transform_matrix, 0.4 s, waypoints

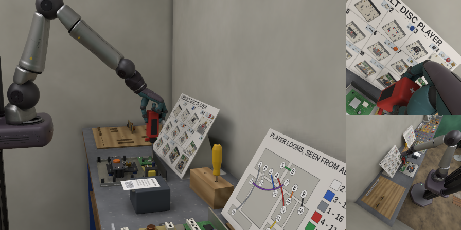R 550 -66 1026, 0 1 -100, 100 7 0, 36, tips 14 20 124, 23 70 126, 6 72 125, -10 43 56, -22 42 51. Base. Camera 216 -1545 1368, 27 94 -21, 96 -27 1
matrix: -0.067 0.998 0.001 0.550 0.998 0.067 0.005 -0.066 0.005 0.002 -1.000 1.026; gripper: 0.036; thumb: 0.014 0.020 0.124; index: 0.023 0.070 0.126; middle: 0.006 0.072 0.125; ring: -0.010 0.043 0.056; little: -0.022 0.042 0.051
base: 0.000 0.000 0.000

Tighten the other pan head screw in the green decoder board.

matrix: -0.060 0.998 0.003 0.550 0.998 0.060 0.004 -0.067 0.004 0.004 -1.000 1.035; gripper: 0.021; thumb: 0.020 0.053 0.113; index: 0.021 0.052 0.121; middle: 0.005 0.056 0.120; ring: -0.010 0.042 0.056; little: -0.021 0.041 0.052
